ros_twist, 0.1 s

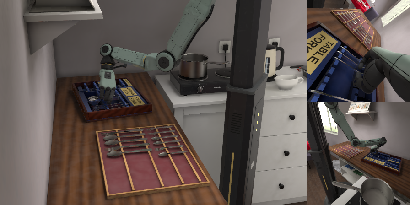R 555 113 55, 16 8 -98, -62 79 -4, 3, tips 22 40 129, 24 72 131, 8 51 84, -13 48 75. Base. Camera -509 1581 813, 44 -81 -39, -88 -48 0

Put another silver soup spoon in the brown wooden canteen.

twist: {linear: {x: 0.000, y: 0.000, z: 0.000}, angular: {x: 0.00, y: 0.00, z: 0.00}}
gripper: {position: 0.003}
thumb: {thumb_x: 0.000, thumb_y: 0.000, thumb_z: 0.000}
index: {index_x: 0.000, index_y: 0.011, index_z: -0.010}
middle: {middle_x: 0.000, middle_y: -0.007, middle_z: -0.010}
ring: {ring_x: 0.000, ring_y: 0.000, ring_z: 0.000}
cmd_vel: {linear: {x: 0.000, y: 0.000}, angular: {z: 0.00}}
